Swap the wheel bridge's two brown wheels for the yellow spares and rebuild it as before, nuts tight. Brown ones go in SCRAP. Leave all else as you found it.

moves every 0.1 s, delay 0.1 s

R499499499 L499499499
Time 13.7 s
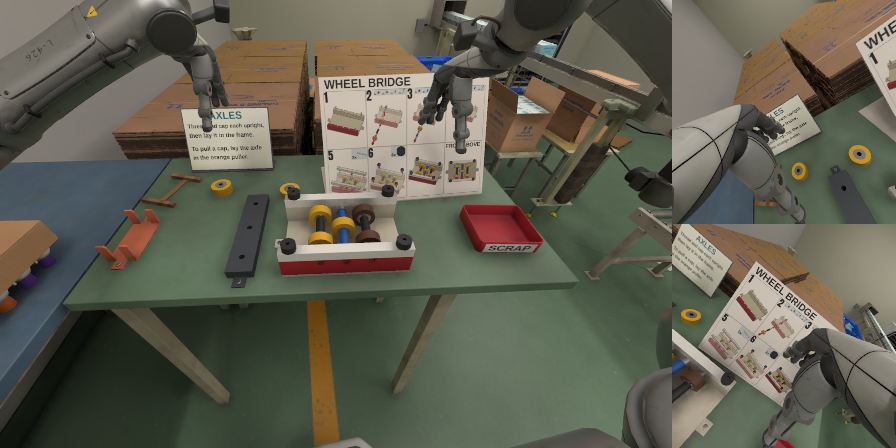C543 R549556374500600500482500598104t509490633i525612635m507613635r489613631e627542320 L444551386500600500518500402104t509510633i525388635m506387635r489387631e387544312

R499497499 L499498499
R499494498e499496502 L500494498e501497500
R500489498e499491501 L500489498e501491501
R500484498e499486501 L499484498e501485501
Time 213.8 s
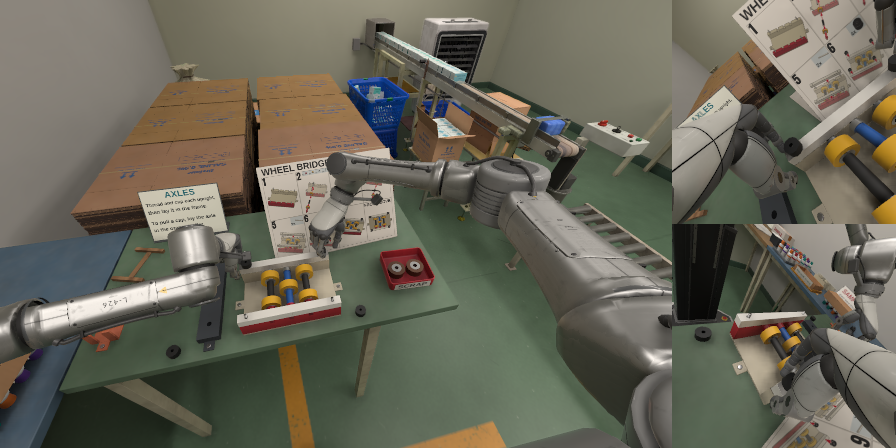C543 R494646381500600500429500430020t515526634i517578636m507547580r489543572e573571347 L439646367500600500513500401020t515473634i515421636m507453580r489457572e371590286

R488499498i499497500 L508499510i501504500
Ri499498500 L503498505i501504500
R500498497 Li500501500
hold
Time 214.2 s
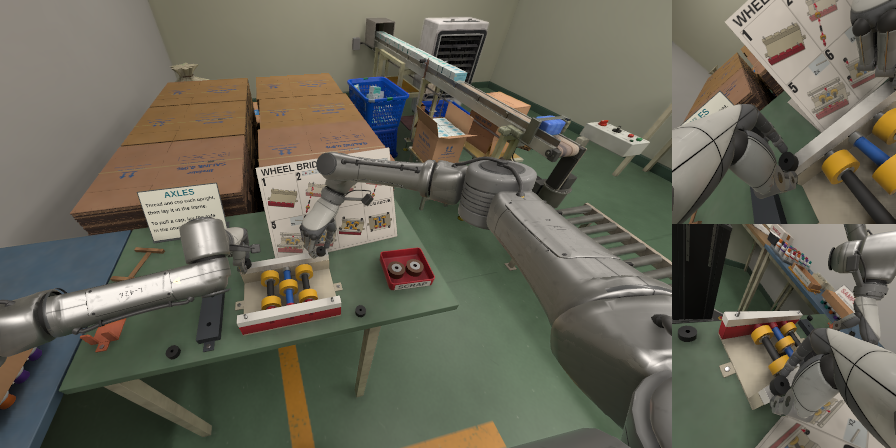C543 R491646381500600500429500430019t515526634i516575636m507547580r489543572e570572347 L440646370500600500512500401018t515473634i516426636m507453580r489457572e373590288

hold
hold
hold
L500500499
hold
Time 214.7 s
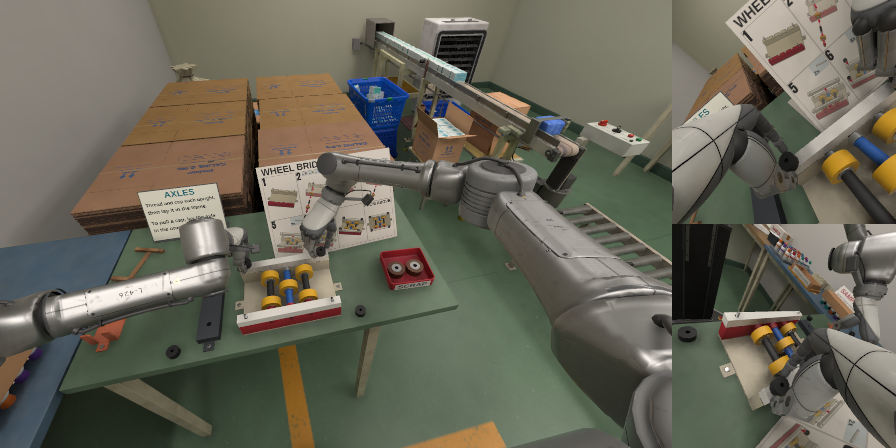C543 R491646381500600500429500430019t515526634i516575636m507547580r489543572e570572347 L440646370500600500512500401018t515473634i516425636m507453580r489457572e373591288

hold
R500499501 L503499498
R499499514 L513499491
R499499525 L522500484e509506507
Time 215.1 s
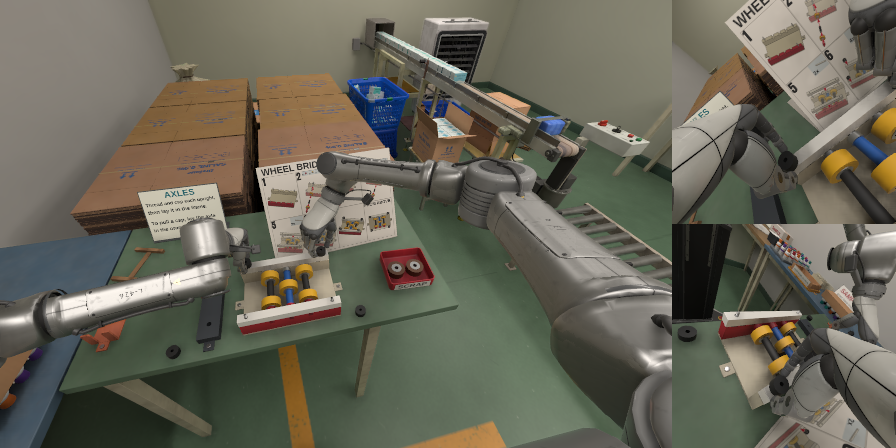C543 R491646384500600500429500430019t515526634i516576636m507547580r489543572e568572348 L442646369500600500512500401019t515473634i516423636m507453580r489457572e374591289

R504500522 L518500482e506505504
R511500513 L507500482i501504499e499503497
R519499502 L493499482i500501500
R523498492e520498499 L482498485
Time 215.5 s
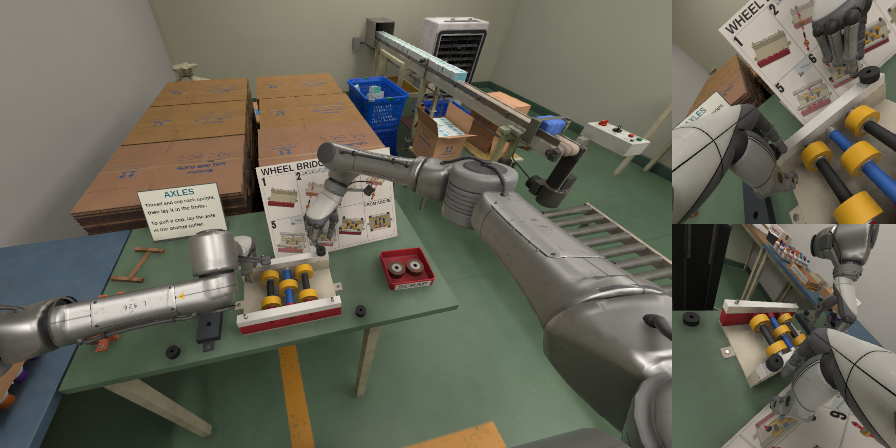C543 R495646390500600500429500430019t515526634i515575636m507547580r489543572e565572347 L446646361500600501512500401017t515473634i517426635m507453580r489457572e373592287

R522499481i501500500e528496498 L474499493i499499500
R515500473 L471500503i499496500
R502501476i500505500 L479501511i499493501
R491500486 L492501515
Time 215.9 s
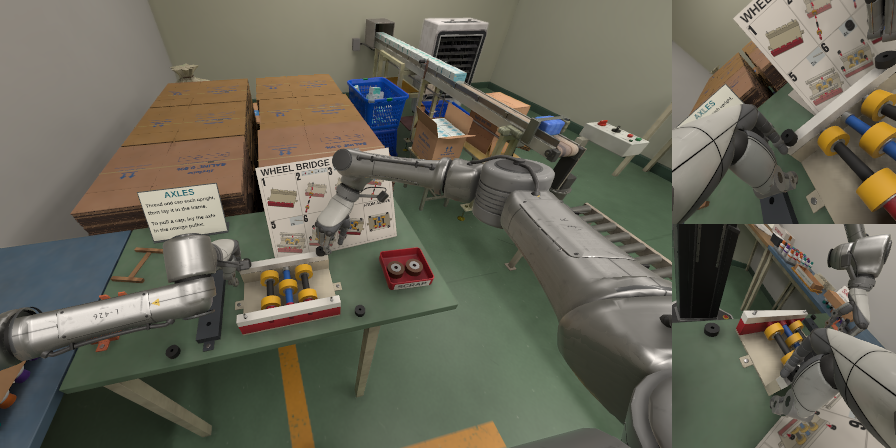C543 R500646383500600501429500430019t515526634i517575635m507547580r489543572e577571347 L435646362500600500512500401018t515473634i516425635m507453580r489457572e367589282

R483500497i499500500 L508499516i500499500
R478499505 L519498514i500501500
R480498515i499500500 L527498505
R487499525 L530499496i501505499e516507515
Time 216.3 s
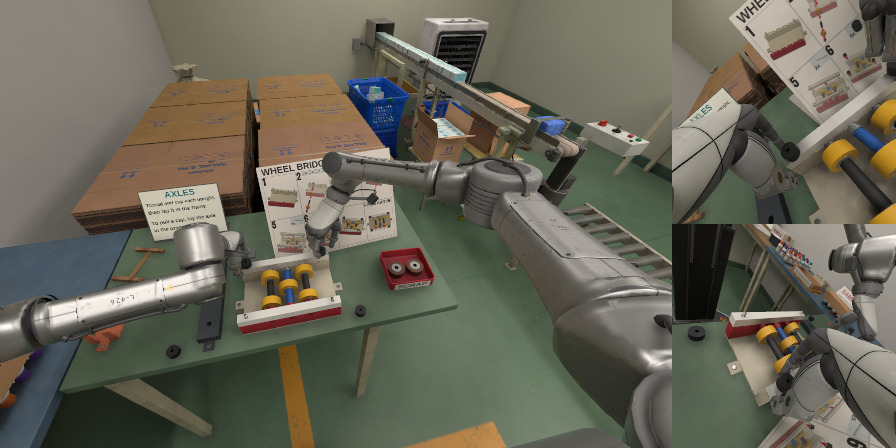C543 R492646384500600500429500430021t515526634i516580636m507547580r489543572e569572348 L442646367500600500513500401022t515473634i515417636m507453580r489457572e373591288

R499499522i500493499 L522500488i502510499e509505507
R509499512 L509499483i501509499e500503498
R518498500i500499500 L494498481i500502500e491500489
R523498491 L482498483e485495484
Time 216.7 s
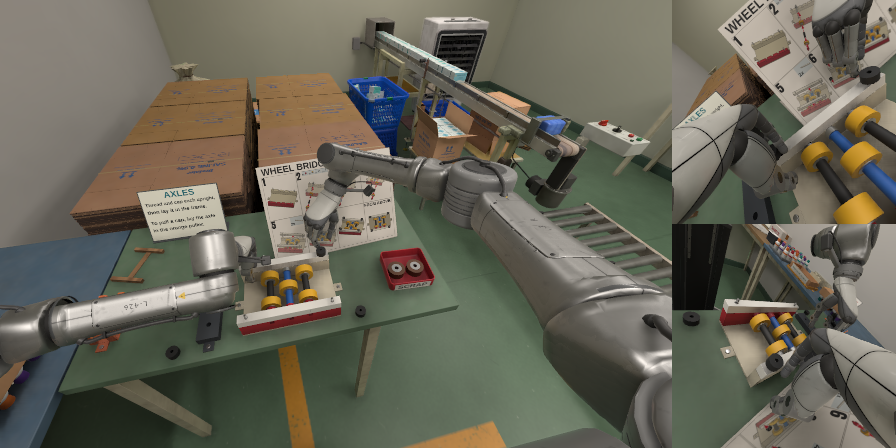C543 R495646390500600500429500430019t515526634i516574635m507547580r489543572e565572347 L445646361500600500512500401017t515473634i517427635m507453580r489457572e373592287

R522499482 L474499492i499498500
R515501474i500504501e528498496 L471500503i499496501
R503501477i500506501 L480501511i499494501
R492500486i500502500 L493501515
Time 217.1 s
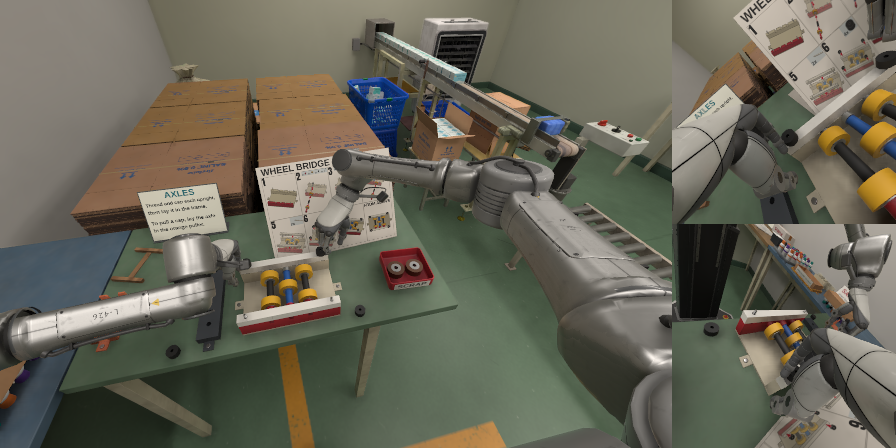C543 R500646383500600501429500430019t515526634i516575635m507547580r489543572e577571347 L435646362500600500512500401018t515473634i516425636m507453580r489457572e367589282

R483499496 L508499516i500499500
R478499505i500499500 L519498514i500501500
R480499515 L527499505
R485498525 L530499496e516507515
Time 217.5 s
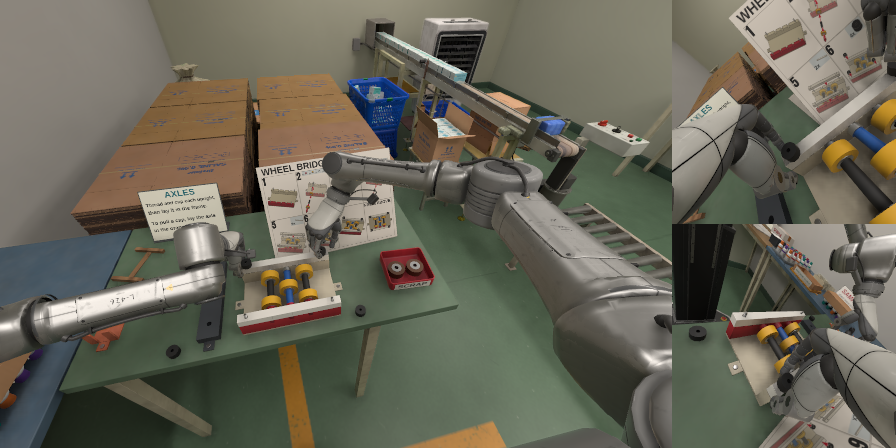C543 R492646384500600499429500430022t515526634i517581636m507547580r489543572e569572348 L442646367500600500513500401022t515473634i515417636m507453580r489457572e373591288

R498499523i499493499 L522500488i502510499
R510499514i499494499 L510499482i502511498
R519498501i500499500 L495498481
R523498491e521498499 L483498484i499500500
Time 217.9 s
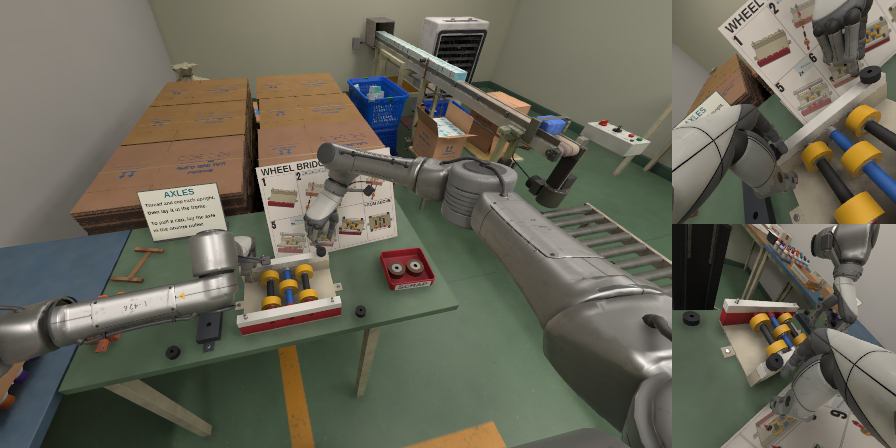C543 R495646390500600500429500430018t515526634i516573635m507547580r489543572e565572347 L445646361500600500512500401017t515473634i517428635m507453580r489457572e373593286

R521499481e529496497 L475500492i499497501
R515501474i500504501 L471500502i499495501
R503501477i500506501 L480501511i499493501
R491500486 L493501516
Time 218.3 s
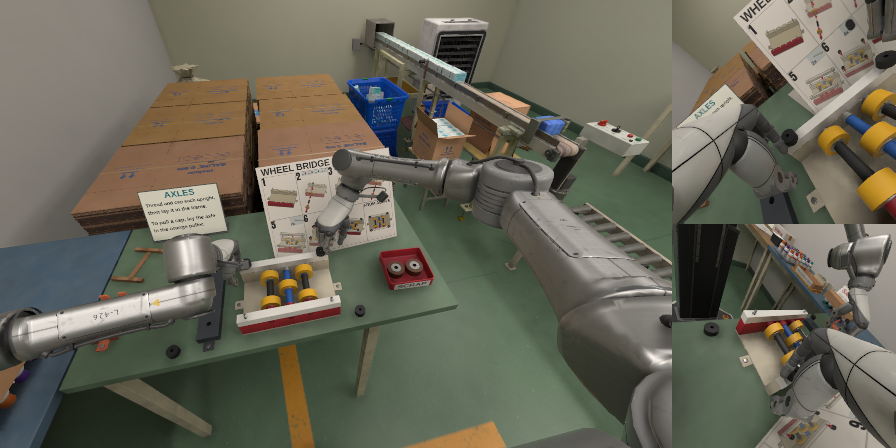C543 R500646383500600501429500430019t515526634i516575636m507547580r489543572e577571347 L435646362500600500512500401018t515473634i516425635m507453580r489457572e367590282

R479500494i500501500 L508499521i500499500
R472499498i500499500 L517498523i500501500e519502524
R480498500i499501500 L515498514e514500518
R491498501i498503500 L506499504
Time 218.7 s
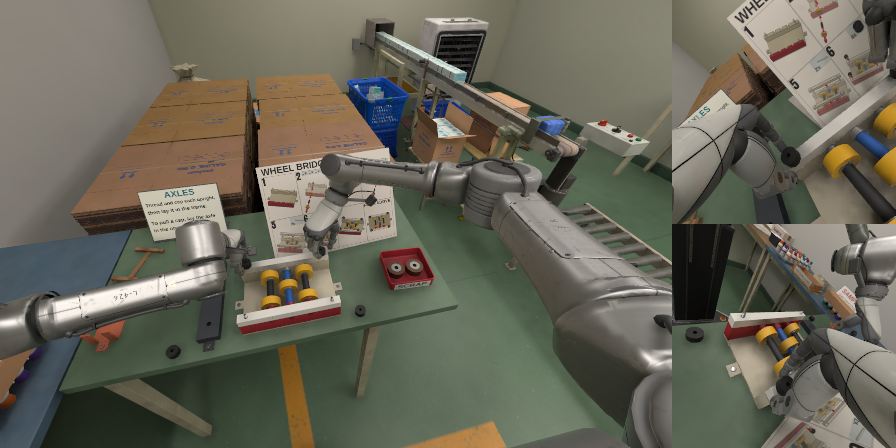C543 R491646381500600500429500430019t515526634i517574635m507547580r489543572e570572347 L440646370500600500512500401018t515473634i516425635m507453580r489457572e373590289

Ri499501500
hold
hold
hold
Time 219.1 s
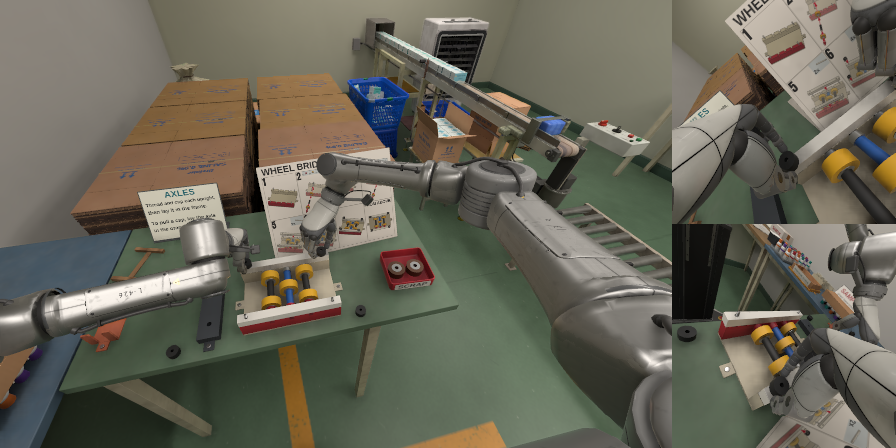C543 R491646381500600500429500430019t515526634i516575635m507547580r489543572e570572347 L440646370500600500512500401018t515473634i516425635m507453580r489457572e373590289

R501499499500477500500t500503500i500496500 Lt500498501i500503500
R500499499500454500500t501504500i500495500e440502503 Lt500497501i500505500
R498499498500446499500t501504500i500495500 Lt501496500i500505500
R499499498500450499500t501504500i500499500 Lt501495500i500505500
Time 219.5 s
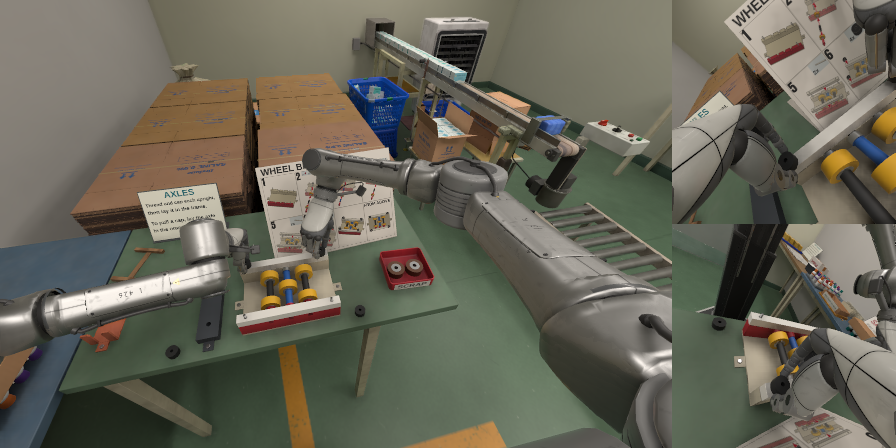C543 R491646381499600500474500403014t515530634i516572636m507547580r489543572e553572348 L440646370500600500512500401014t515471634i516429636m507453580r489457572e373590288

R501498498500468499500 Lt500498500i500501500
R502498498t500506499i501490498m500500499r500500499 Lt501486496i502513496m500500498r500500498
Rt502523492i504474491m500500497r500500497 Lt502474491i504526490m500500496r500500497
Rt504538483i507461481m500500496 Lt504464485i506535484r500500497
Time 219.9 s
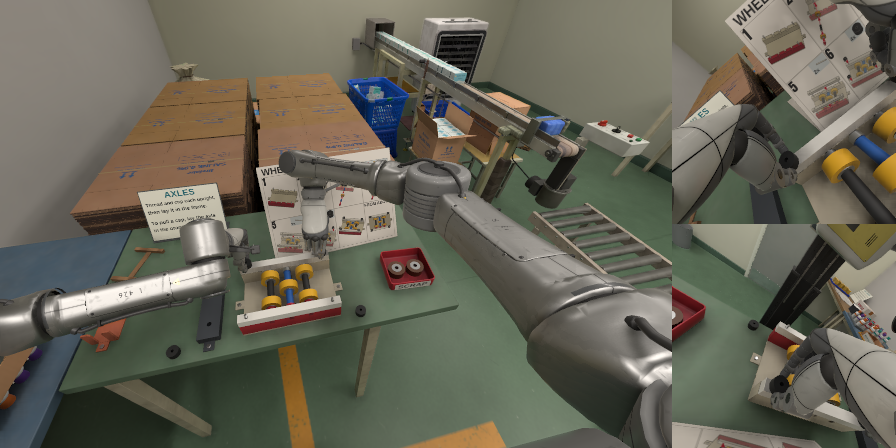C543 R491646381500600500502500400011t515531634i516570635m507547579r489544570e544572347 L440647370500600500512500401010t515468634i516430635m507453578r489457570e373590288

Rt505541480i508459478r500500497 Lt504463483i507536482m500500496r500500497
Rt505541480i508458478m500500497r500500497 Lt504462482i507538481m500500497r500500497
R502498498500499500500t505541480m500500497r500500497 Lt505460481i508540479m500500497r500500497
R502499498500503500500t505540480i508458478m500500497r500500497e495498500 L502498499500503500500t504460481m500500497r500500497
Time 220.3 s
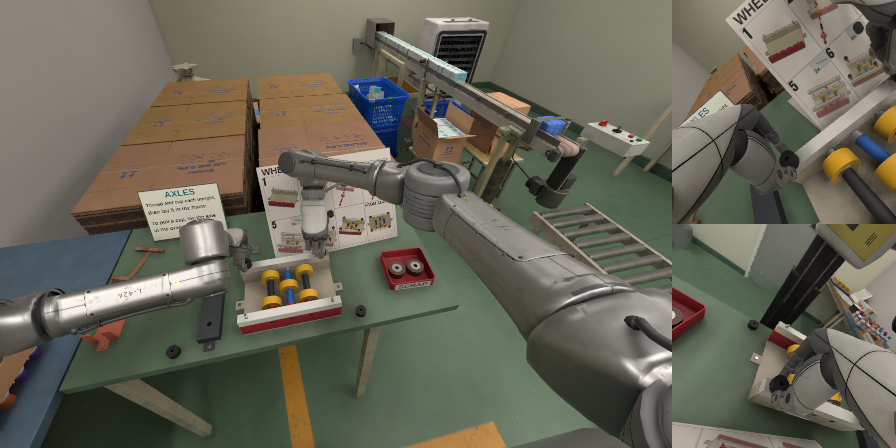C543 R491646381500600500502500400010t516533634i517569635m507548575r490544566e544572347 L440647370500600500512500401009t516467634i517431635m507453574r489457566e373590288

R501499498501520500500t505540480m500500497r500501497e513498503 L502499499500520500500t505460481m500500497r500499497
R501499498501538500500t505540480m500500497r500501497 L502499499500539500500t504460481i508540479m500500497r500499497
R502499498500547501500t505540480m500500497r500501497 L503499499500548500500t504461481m500500497r500499497
R502499498500548501500t505541480m500500497e553501499 L503499499500549500500t504461481r500499498
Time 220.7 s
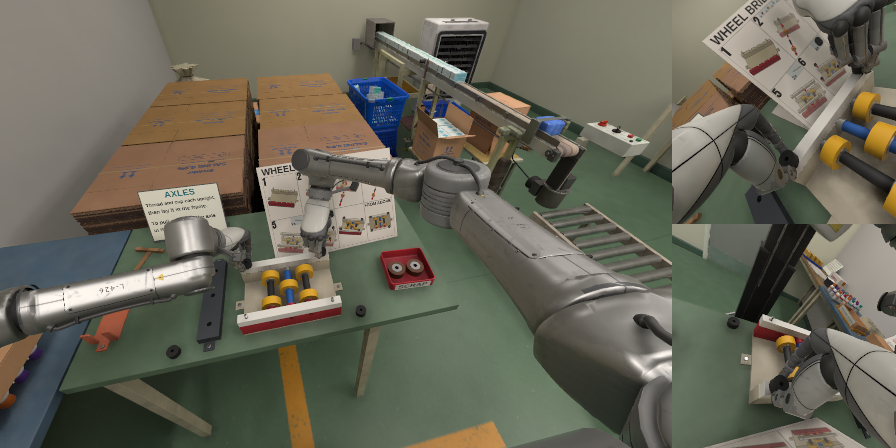C543 R491646381501600500456501410010t516532634i517569635m507548571r489545562e559572348 L440647370499600500465500406009t516467634i516430635m507453570r489456562e368580286

R502499498500544501500t505541480m500500497r500501498 L502499498500544499500t504461481m500499498
R502498498500539502500t505542480m500501498 L502499498499538499500t504461481r500498499
R502499498500537502500t505542480i507460479r499502499e536496495 L500499499499535500500t504462481i509542478
R502499498500536501500t505542479 L500498500500534501500t504462482e515480522
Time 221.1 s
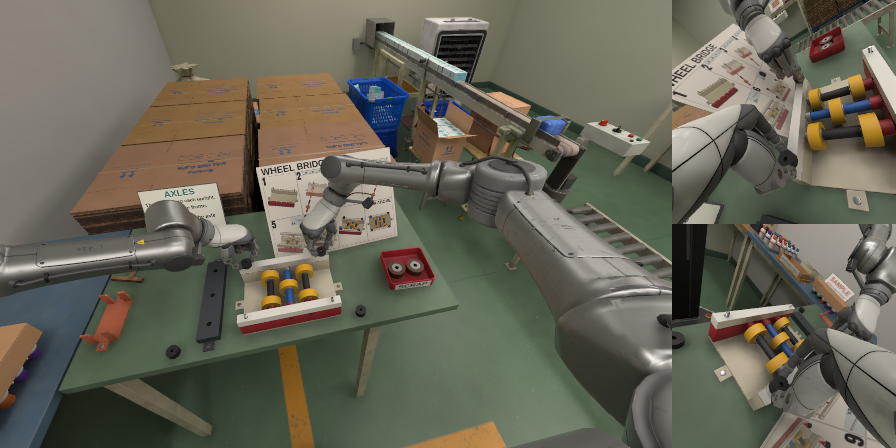C543 R491646381501600500413501450010t516532634i518568635m507549568r489546560e578570346 L440647370500600500418500442009t516465633i516429635m507452568r489453561e368561293

R502499498501535500500t506542480 L501498499500535501500t504463482e515509516
R501499498500530501500t506542479 L502498499500531500500t503464483
R501499497500517501500t506542480 L502498499499518499500t503464482
Rt506542480 Lt503464482
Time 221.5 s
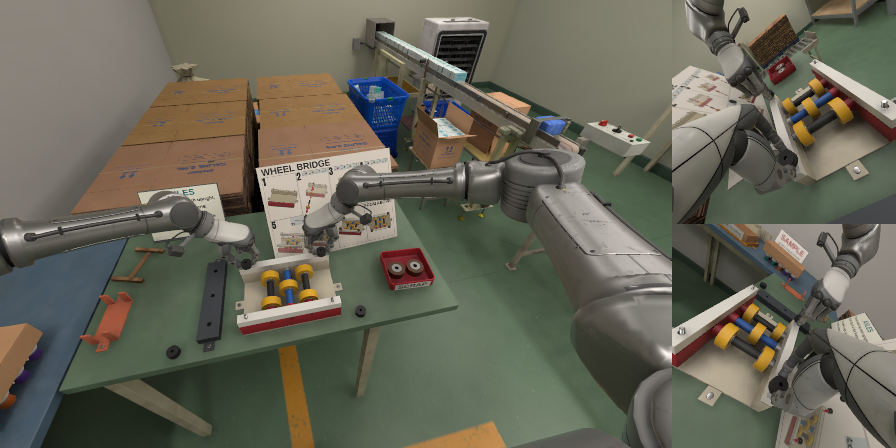C543 R491646381501600500401501487011t515532634i519568635m507549568r488547560e586565344 L440647370501600501403501477008t516465633i516429635m507452568r489453560e372565296

Rt506542480 Lt503464482i509543477
Rt506542480 Lt503464483
R502499496500508500500t506542480 L502498498500508501500t503464483
R502500497500522500500t506542480 L502498498500522501500t503464483
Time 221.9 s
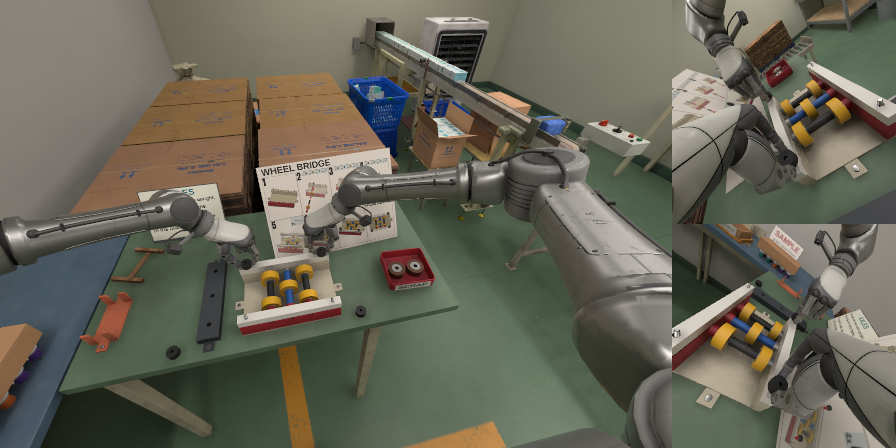C543 R491646381500600500400500491010t516532634i518568635m507549568r488547560e587565344 L440647370501600500402501480008t516465633i516429635m507452568r489453560e372565297

R502500496500532500500t506542480e515507494 L503498498500533501500t503464483
R502499494500525500500t506542479e513517493 L503498498500526501500t503464483
R502499495500512501500t507543479 L503498498499513501500t502464483
Rt507542479 Lt502464483
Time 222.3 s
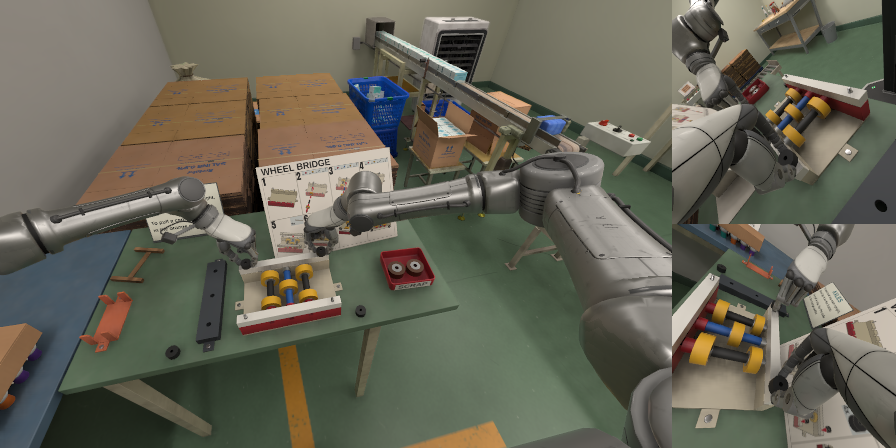C543 R491646381500600499402500522010t516532634i519568635m507549568r488547560e592567342 L440647370501600500401501511008t516465633i516429635m507452568r489453560e377568301

Rt507542479 Lt502464483
Rt507543479 L503498497500504501500t502464483i509544477
Rt507543479 L503498497500518501500t502464483
Rt508543479 L502498497500536501500t502464483e533506526
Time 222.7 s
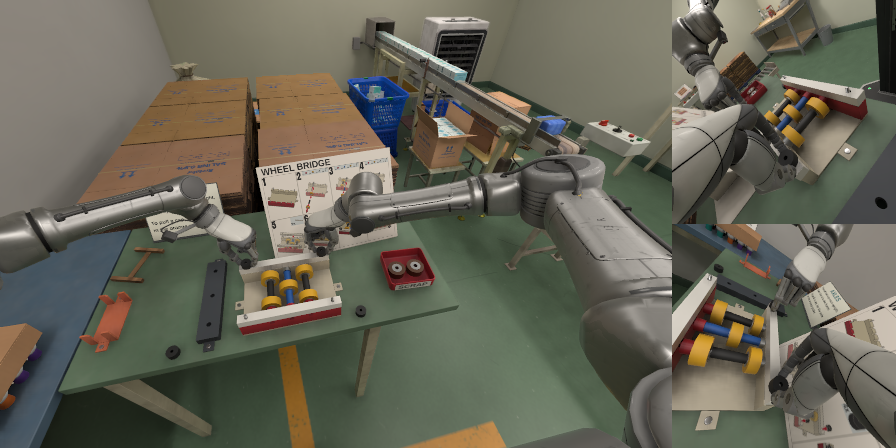C543 R491646381500600500402500522010t516532634i519568635m507549568r488547560e593567342 L440647370501600501402501520008t516465633i516429635m507452568r489453560e380569303

L503498495499531501500t502465483
L502498493499515501500t502466484
Lt502465483
Lt501465483i508541478
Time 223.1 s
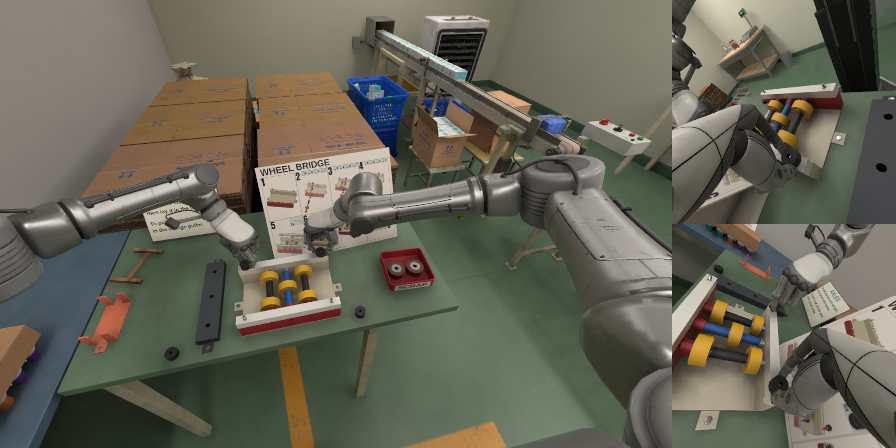C543 R491646380499600499402500521010t516532634i519568635m507549568r488547560e592567341 L441647370501600502410500545006t516464633i516431635m507452568r489453560e385569307

Rt507537483i505464483 Lt504468485i507534484
Rt503516495i501484495 Lt501486495i502515495
R501500497t500499500i501500500 L499499491t500501500i500499500
R501500497501502499500i500501500
Lt500499500i500499500
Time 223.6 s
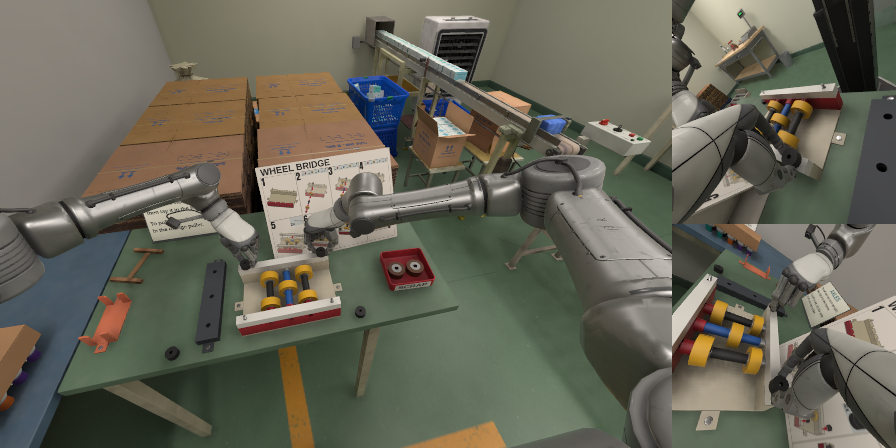C543 R491646380500600499402500522013t515530634i520570636m507549568r488547560e592567341 L441647370501600501411500545011t516468633i516429635m507452568r489453560e385569308

Rt500500499i499500500 Lt500498499
Rt500499500i501501500 L499501498499501501500t500498499i500498500
Rt499494500i500505500m500499502r500499502 Lt500502499i500495500m500501502r500501502
R501499499t499494500i499507499m500499506r501497506 L500499498t499505500i500493500m500501506r500502505
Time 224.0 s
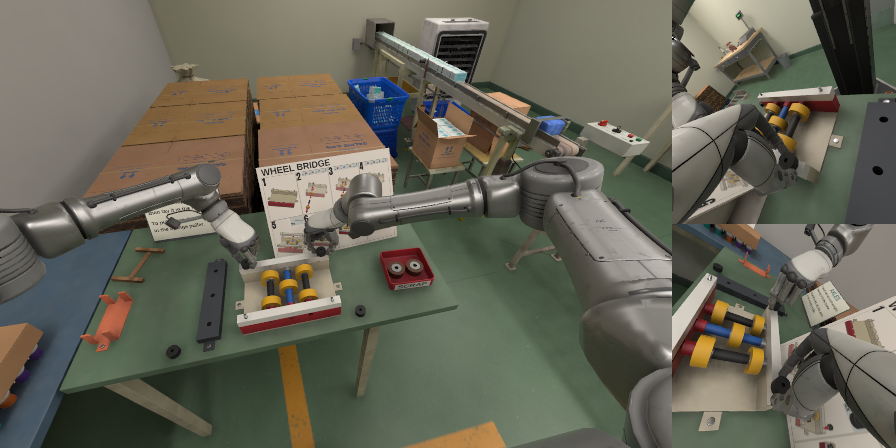C543 R491647381500600500403500523015t515529634i519572636m507549568r488547560e592568342 L440647370501600501411500546014t515470633i516427635m507452568r489453560e386570309

R501486497500498500500t500496500i498505500m499500506r501497507 L499487496t499506500i500496500m499500506r500501506
R503472495500495500500t500500501i498501500m499500507r500498507 L497474495500498500500t499503501i500499500m499500507r500501506
R509475486500485500500t500501500m500500506r500499505 L489475483500492500500i500502501m499500506r500501505
R516487477500472499500i499498500m500499505 L479486467500485500500m500500502r500501504e461485468
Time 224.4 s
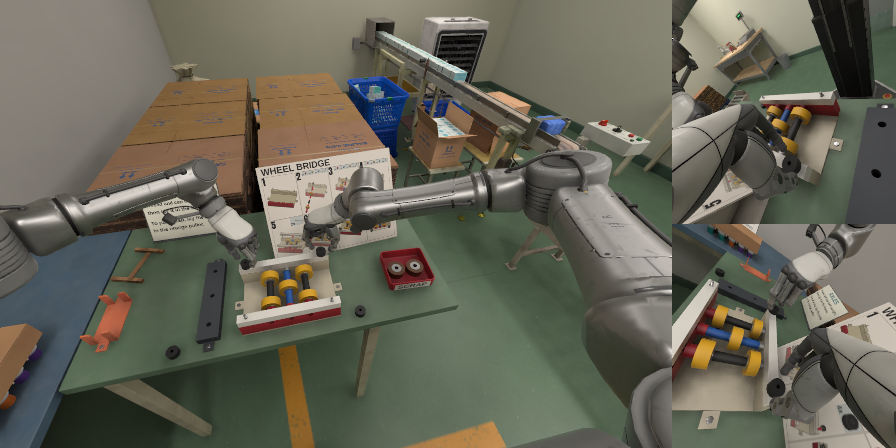C543 R492640379500600500401500517022t514524634i517577635m507548576r489543569e594561342 L439640368500600501410500544021t514475634i516422635m507453576r489455568e380565305

R519495471500465500500m500500502r500500502 L473495459500481500500i500502500m500500502
R519497470499463500500m500500501 L471499457499480500500m500500502
R520499471499463500500m500500501 L472500457499480499500
R520500471499463500500 L473500458500480499500
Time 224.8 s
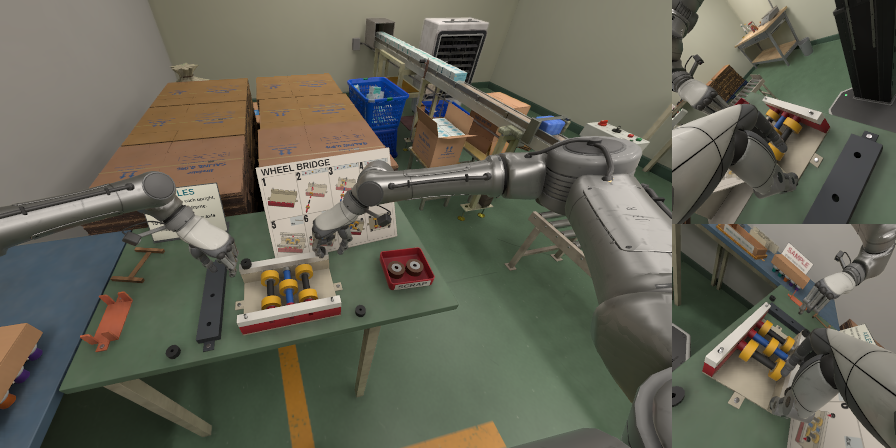C543 R500637368500600501406500467020t514525634i516576636m507547579r489543571e598560341 L428638352500600501402499517020t514475634i516424635m507453579r489456571e361559285

R521500471499463499500 L473500457500480500500
R521500471499463499500e492504503 L472500457499480500500
R521502471499463499500e490503504 L473502458499480499500
R521506471499463499500e490504504 L474506459500481499500
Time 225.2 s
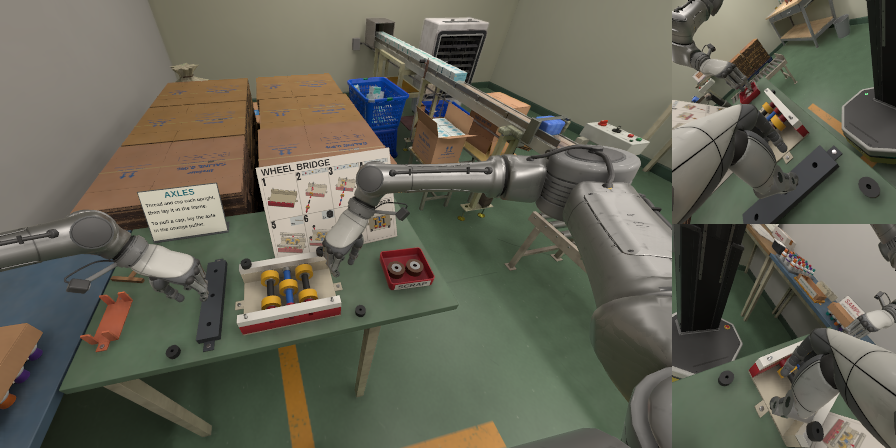C543 R509638356499600501437501422020t514525634i516576636m507547580r489543571e597562341 L416638334500600500401500487020t514475634i516424635m507453579r489456571e350551261

R520517472499465499500e488510504 L477517464500483500500
R519529475499468499500e488515503 L482528471500486500500
R514534483499478499500e487521502 L489533482499492500500
R507533492499489499500e488521501 L496531492500497500500
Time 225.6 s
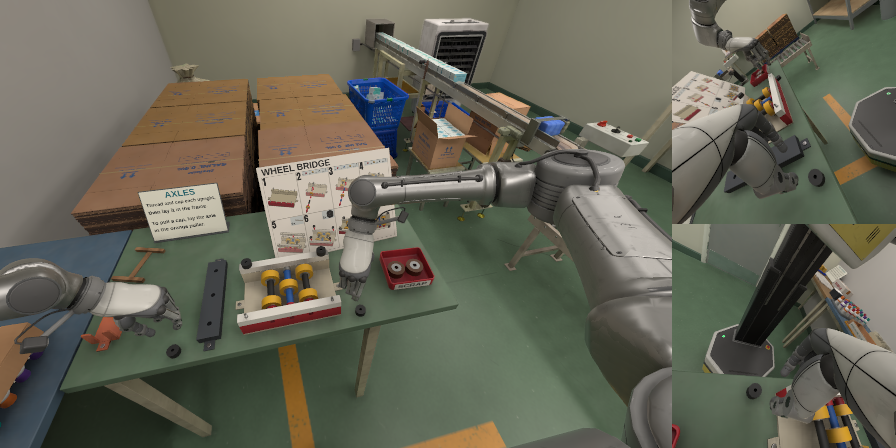C543 R517646346499600500481500402020t514525634i516576636m507547580r489543571e594568343 L406647320500600500407500464020t514475634i516424635m507453579r489456571e347550249

R503522497500496499500 L500520498
L501507499500500501500
hold
R502499498
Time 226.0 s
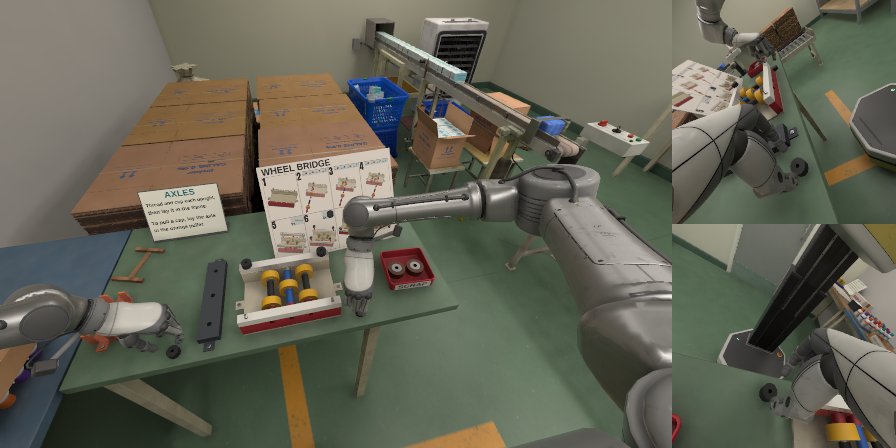C543 R518654344500600500487500401020t514525634i516576636m507547580r489543571e592571342 L406655319500600500407500462020t514475634i516424635m507453579r489456571e347553249

hold
hold
hold
R501500500 L502498500
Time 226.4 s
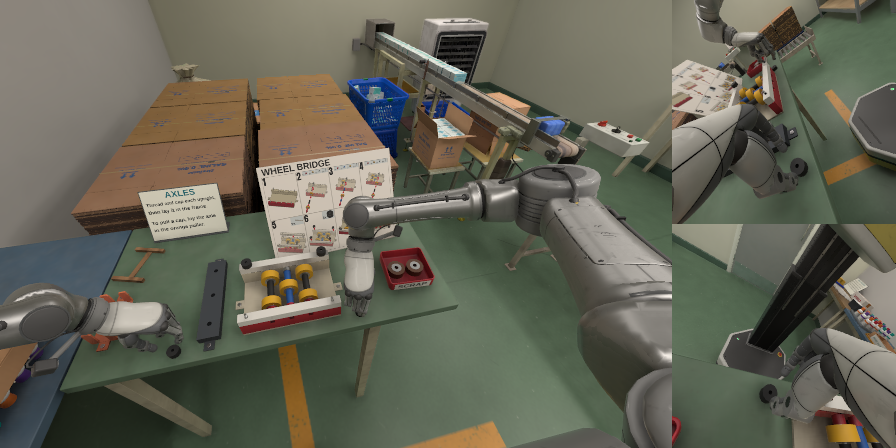C543 R518654344500600500487500401020t514525634i516576636m507547580r489543571e592571342 L406655319500600500407500462020t514475634i516424635m507453579r489456571e347553249

L502498500
hold
hold
R501508499 L502508499
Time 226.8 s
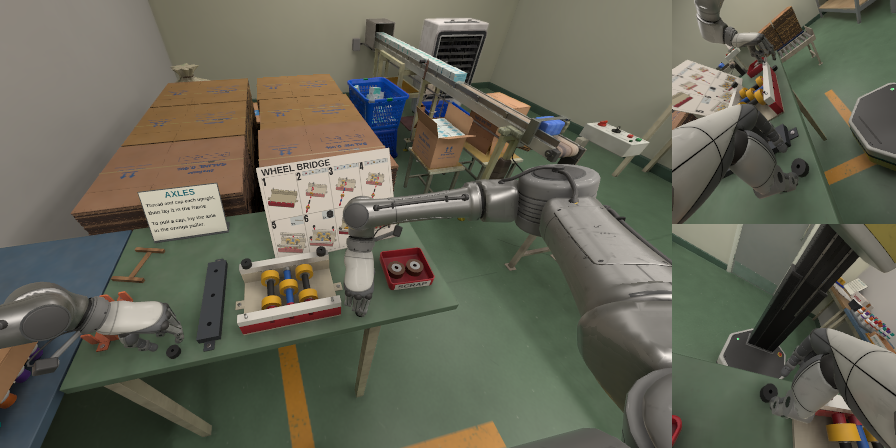C543 R518654345500600500487500401020t514525634i516576636m507547580r489543571e592571342 L406654319500600500407500462020t514475634i516424635m507453579r489456571e347553249

R501516499 L502516498
R501517500 L502516498e502509509
R501513500 L501512499
R501510499 L501510499
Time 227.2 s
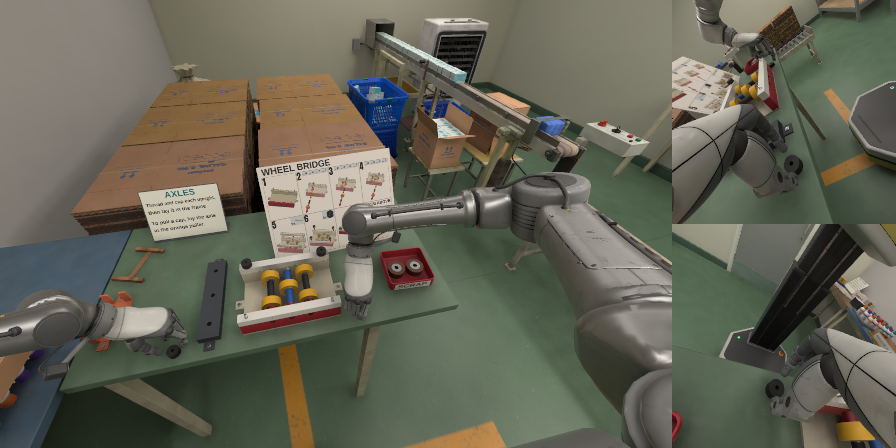C543 R518661345501600500487500401020t514525634i516576636m507547580r489543571e591575342 L406661319500600500407500462020t514475634i516424635m507453579r489456571e348556252

R501508499 L501508498
R501504499 L501504498
hold
hold
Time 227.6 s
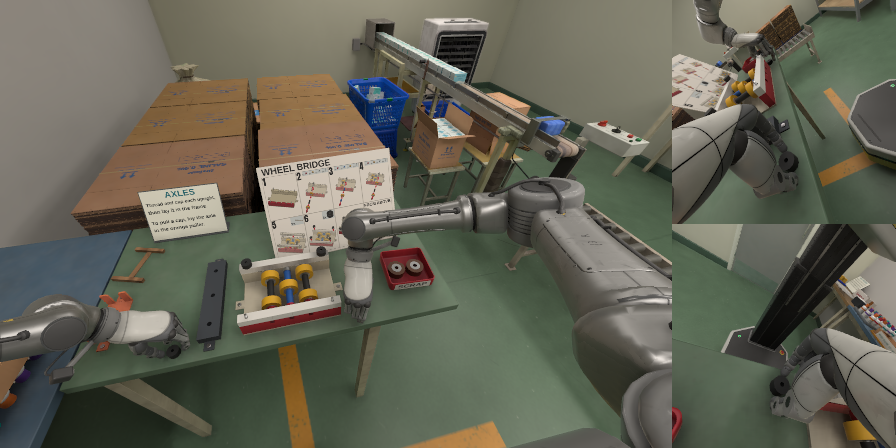C543 R518663345500600500487500401020t514525634i516576636m507547580r489543571e590577341 L406663319500600500407500462020t514475634i516424635m507453579r489456571e348558252

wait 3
R501499498
hold
R501499499
hold
hold
Rt500502500i500496500 Lt501497500i500504500
Rt501504500i500495500 Lt501495500i500505500
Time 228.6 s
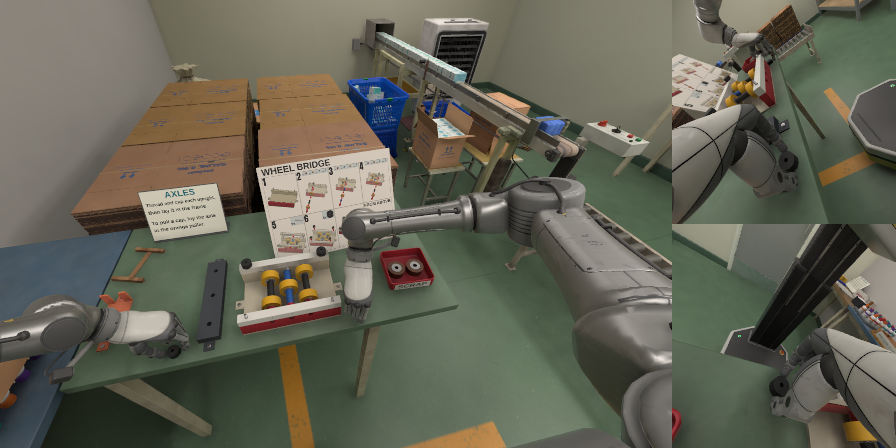C543 R518663345500600500487500401020t514525634i516576636m507547580r489543571e590577341 L406663319500600500407500462020t514475634i516424635m507453579r489456571e348558252

Ri500495500 Li500505500
Rt501503501i500494500 Lt501496500i500505500
Rt500503501i500495500 Lt500496500i500506500
Rt500499500i500498500 Lt500496499i500506499
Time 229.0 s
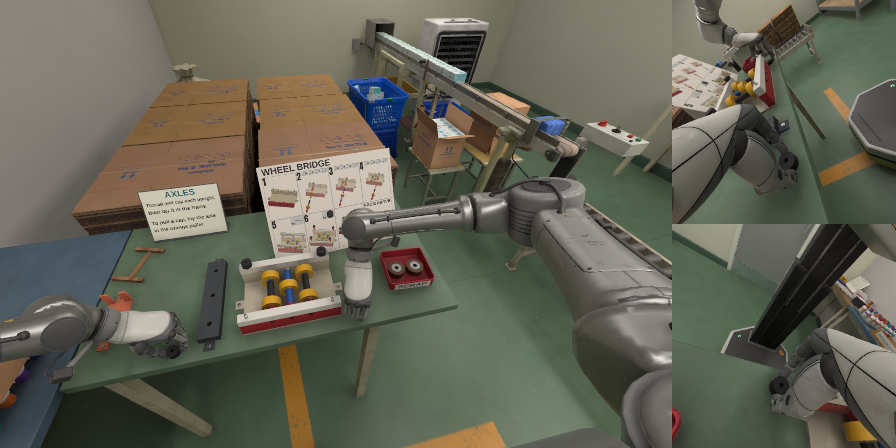C543 R518663345500600500487500401014t515529634i516570636m507547580r489543571e590577341 L406663319500600500407500462013t515470634i516429636m507453580r489456571e348558252

Rt501510497i502490497m500500499r500500499 Lt501485496i502515495m500500498r500500498
Rt502521493i503480492m500500496r500500497 Lt502475491i504524490m500500496r500500497
Rt503529490i505473489 Lt503472490i505526489r500500497
Rt502528490i504474489m500500497r500500497 Lt503471490i505527490m500500497r500500497
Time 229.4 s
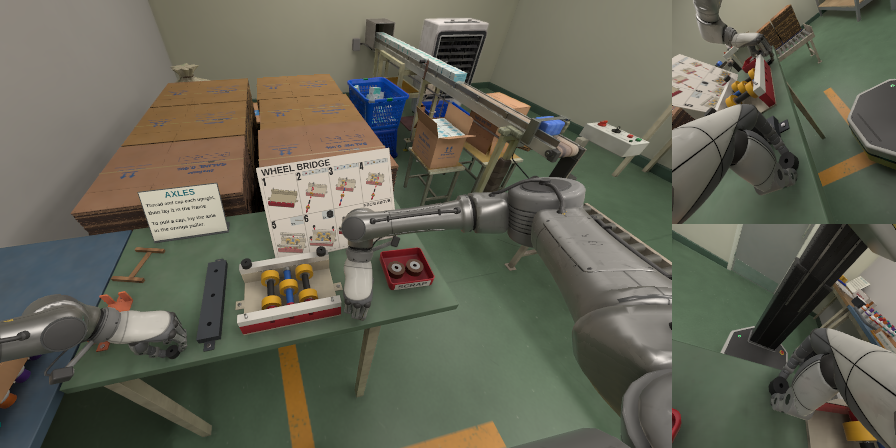C543 R518663345500600500487500401011t515530634i517568635m507547578r489543569e590577341 L406663319500600500407500462010t515469634i516431635m507453577r489456568e348558252

R501492499t503527490i501473489m500500497r500500497 L502491499t502472490m500500497r500500497
R501480499t503527491m500500497r500500497 L501478499t503472490i502527489m500500497r500500497
R501467499t503527490i505474489m500500497r500500497 L502465499t503472490m500500497r500499497
R501458499t503527490i505473489m500500497r500501497e504475504 L503455499500499500500t503472490m500500497r500499497
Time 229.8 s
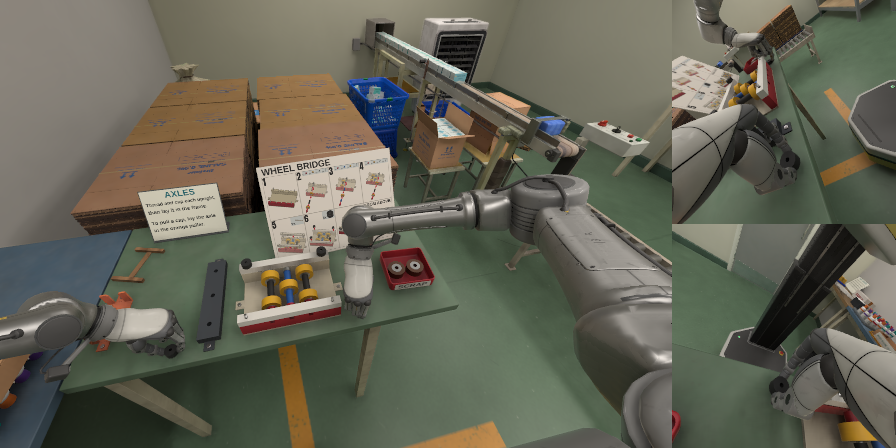C543 R518658344500600500487500401011t515531634i516568635m507547574r489543566e593572342 L406657319500600500407500462010t516468634i521431636m507453573r489456565e348553249

R497453499t503527490m500500497r500501497e501472505 L509452501500498500500t504472490m500500497r500499497
R491453499499499500500t503527490m500500497r500501497e495475506 L518455504500496500500t504472490m500500497
R481463499499498500500t503527491m500500497r500501498e485483508 L529465509499494500500t504472490m500499498r499499498
R468476499499497500500t503527491m500501498e471492511 L539477513499491499500
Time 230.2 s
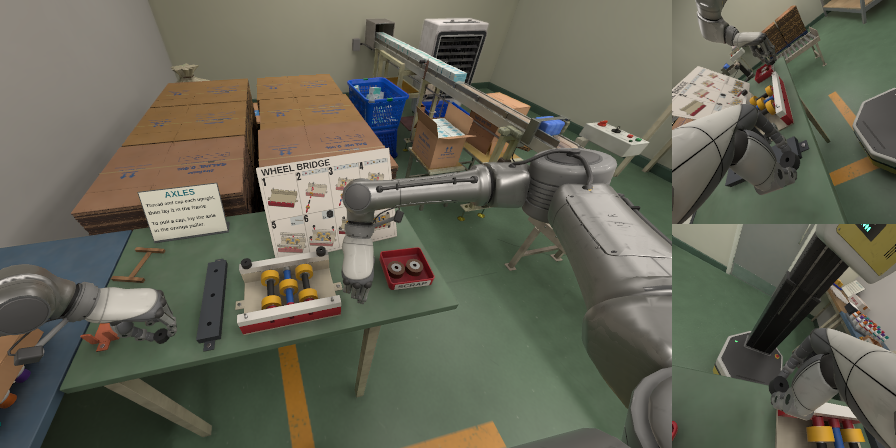C543 R515638345500600500488500401010t515531634i517568635m507547570r489545562e591561345 L411638321499600501409500458010t515468634i521431636m507453569r489455561e347545248

R463490499500497500500t503527490m500501498r500502499 L545488515500489499500
R468500499500498500500t503527490m500501499 L547495515501489499500
R480506498t503527490 L548499514501489500500
R492508498500499501500t503527490 L550499514501489500500m500499499
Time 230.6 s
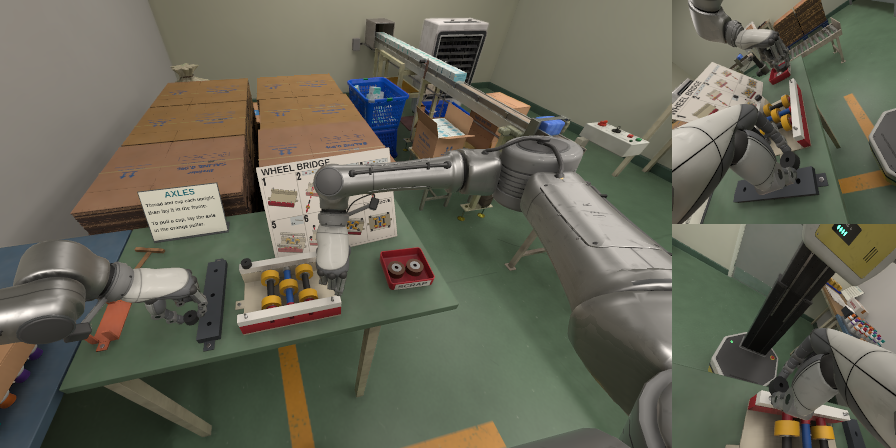C543 R501635344501600500492500400011t515531634i517568635m507548568r489547560e579563348 L430633327500600500417500445010t515468634i521431636m507452569r488454560e350555258

R500507499t503527490 L546500513501490499500
Rt503527490 L538504510501492499500
Rt504527490 L525507506500494500500t507472489
Rt504527490 L511509502t507472489
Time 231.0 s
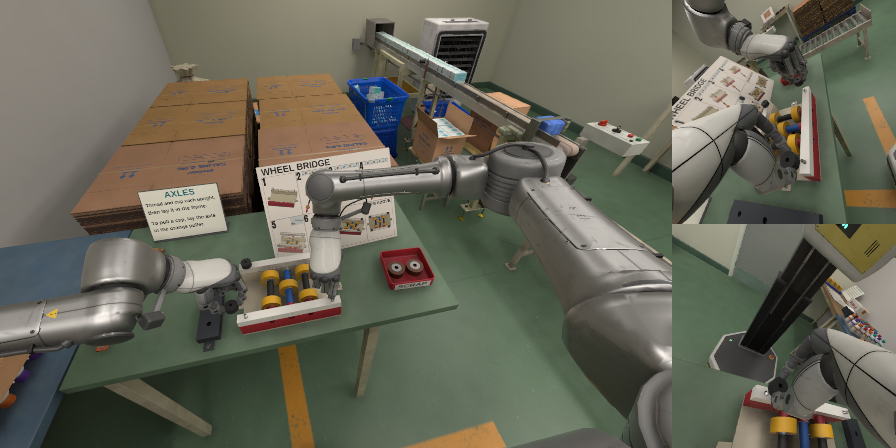C543 R499637344500600500492500400011t515531634i517568635m507548568r489547560e577564347 L447634332500600500425500434011t515468634i521431636m507451568r488454560e355570270

Rt504527490 L503508499t507472489
Rt504527490 Lt507473490i500528488
Rt504527490 L500500499501500500500t507473490
Rt504527490 Lt508473490
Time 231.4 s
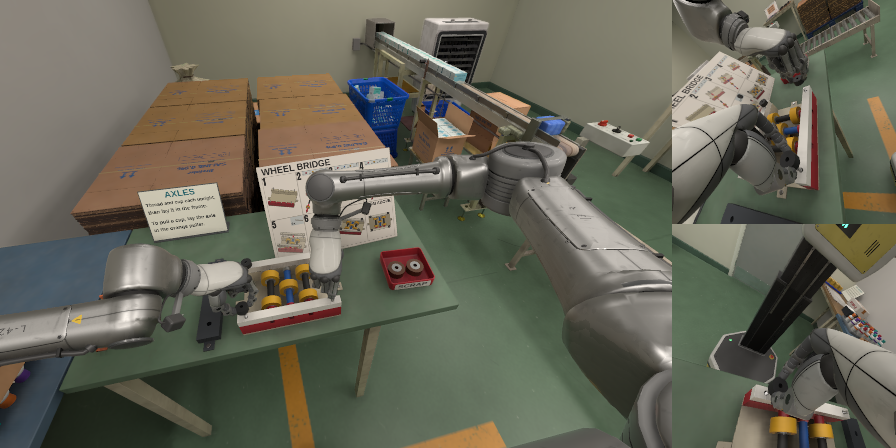C543 R499637344500600500492500400011t515531634i517568635m507548568r489547560e578564348 L449637333500600500426500433010t516468634i523431636m507451568r488454560e356573270

Rt504527490 Lt509472490
R501503498t504527490 L500503501t509472490i497529487
R500510497t504527490 L499511502t509472490
R500515497t504527490 L499515502t510472489i498528487
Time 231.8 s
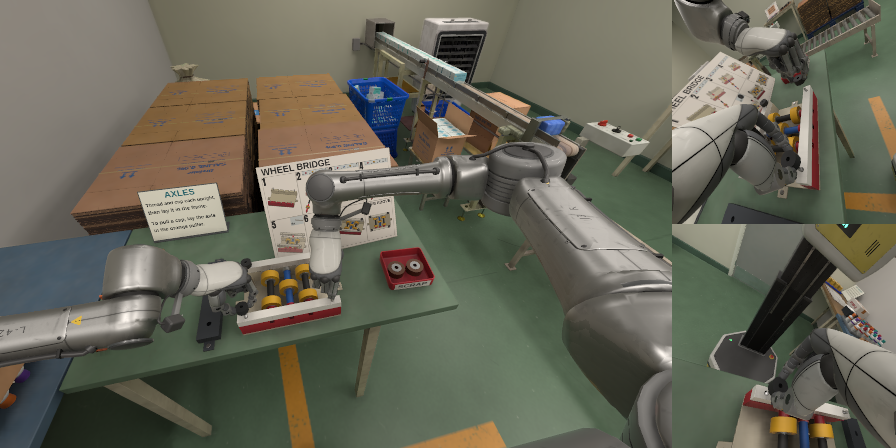C543 R499638344500600500492500400011t515531634i517568635m507548568r489547560e577565347 L448638333500600500426500433010t516468634i522431636m507451568r488454560e356574270

R500514498t504527490 L500514500t510472489i500528488
R500511498t504527490 L501511499t511472489i501527488
R501509498t504527490e496504500 L502509499t511472489i498528487
R501506498501510500500t504527490e507502498 L502507498500510500500t512473490i493530486
